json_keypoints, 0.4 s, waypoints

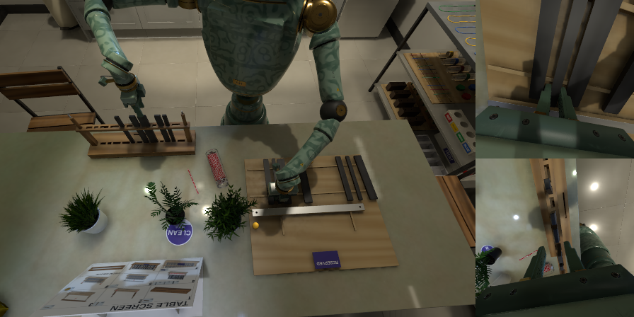R 442 -308 274, 2 2 -100, -89 -45 -2, 36. L 506 312 33, 0 2 -100, -39 92 2, 15. Base. Camera 899 243 1013, -46 -14 -88, -34 94 2
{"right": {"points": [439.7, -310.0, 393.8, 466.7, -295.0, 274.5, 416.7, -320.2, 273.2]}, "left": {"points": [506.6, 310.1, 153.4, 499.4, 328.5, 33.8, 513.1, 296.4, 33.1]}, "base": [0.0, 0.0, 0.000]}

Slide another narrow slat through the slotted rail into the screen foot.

{"right": {"points": [451.2, -239.2, 409.6, 467.5, -181.8, 301.8, 434.2, -224.6, 288.4]}, "left": {"points": [497.0, 298.9, 201.1, 492.0, 293.0, 80.9, 503.2, 276.5, 83.0]}, "base": [0.1, -0.2, 0.000]}
